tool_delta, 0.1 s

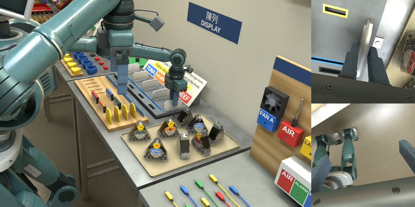R -67 312 652, 0 100 0, 25 0 -97, 110. L 123 666 1174, 0 100 0, 49 0 -87, 16. Base. Camera 725, 3 50 86, 100 -7 0

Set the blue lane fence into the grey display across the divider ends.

R500500500 L499497474500500502500
